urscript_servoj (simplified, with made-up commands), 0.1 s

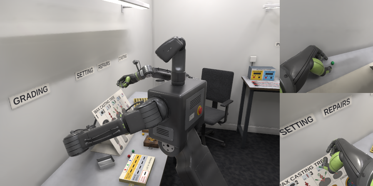R joints 79 56 -64 126 52 -61 115, 508 -97 320, 28 77 -57, 94 -35 -1, 8, tips 18 30 106, 18 64 107, 6 43 74, -10 40 66, -21 39 59. L joints 64 40 -93 90 15 -29 126, 590 84 15, 21 -68 -70, -96 -29 0, 15, tips 15 -26 125, 15 -68 125, 6 -43 74, -10 -40 66, -21 -39 59. Torso joints 452. Base. Camera -384 798 697, 59 -74 -32, -79 -61 -3
right: servoj([1.3787, 0.9736, -1.1125, 2.1915, 0.9067, -1.0578, 1.9987])
right: rq_move(233)
right: set_thumb([0.018, 0.030, 0.106])
right: set_index([0.018, 0.064, 0.107])
right: set_middle([0.006, 0.043, 0.074])
right: set_ring([-0.010, 0.040, 0.066])
right: set_little([-0.021, 0.039, 0.059])
left: servoj([1.1103, 0.6987, -1.6191, 1.5762, 0.2649, -0.5091, 2.1917])
left: rq_move(216)
left: set_thumb([0.015, -0.026, 0.125])
left: set_index([0.015, -0.068, 0.125])
left: set_middle([0.006, -0.043, 0.074])
left: set_ring([-0.010, -0.040, 0.066])
left: set_little([-0.021, -0.039, 0.059])
set_torso([0.452])
set_base([0.000, 0.000, 0.0000])

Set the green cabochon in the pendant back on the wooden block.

right: set_index([0.018, 0.063, 0.107])
left: servoj([1.1090, 0.6840, -1.6160, 1.5693, 0.2652, -0.5174, 2.1911])
left: rq_move(218)
left: set_index([0.015, -0.067, 0.125])
left: set_little([-0.021, -0.039, 0.060])
